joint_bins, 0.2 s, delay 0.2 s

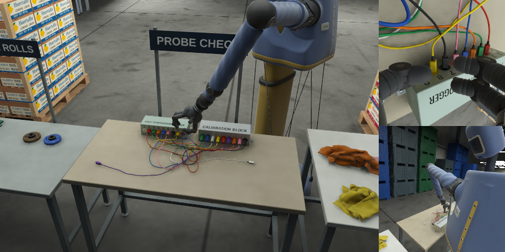R joints -43 112 -72 108 -7 -10 -111, -164 -913 107, -52 -25 -82, -69 -45 57, 24, tips 0 -24 158, 15 23 160, -15 23 160. Torso joints 909. Base. Camera 1023 -1943 1123, -62 57 -54, 68 73 0

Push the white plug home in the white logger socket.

138 136 125 131 131 146 151 40 128 128 128 128 128 128 128 128 128 128 128 128 128
